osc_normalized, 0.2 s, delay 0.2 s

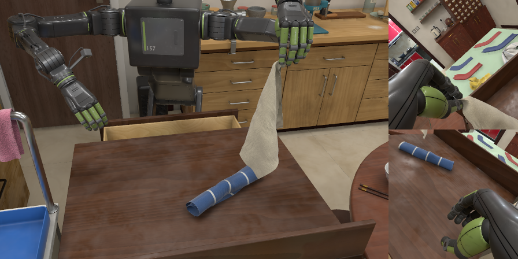R 505 -141 928, -15 28 -95, 74 66 8, 31, tips 15 24 124, 21 70 125, 4 70 125, -12 70 122, -28 72 109. L 604 371 1187, 34 1 -94, -94 -4 -34, 0, tips 15 -37 126, 21 -50 125, 4 -48 126, -13 -47 122, -28 -49 110. Base. Camera 1407 209 1496, -84 -5 -54, -7 100 1

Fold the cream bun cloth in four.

[0.060, 0.096, 0.016, 0.083, 0.086, -0.037, 0.37, 0.000, 0.000, 0.000, 0.000, 0.000, 0.000, 0.000, 0.000, 0.000, 0.000, 0.000, 0.000, 0.000, 0.000, 0.000, -0.027, -0.119, -0.001, 0.038, 0.033, -0.143, 1.00, 0.000, 0.000, 0.000, 0.000, 0.000, 0.000, 0.000, 0.000, 0.000, 0.000, 0.000, 0.000, 0.000, 0.000, 0.000, 0.000, 0.000, 0.000]
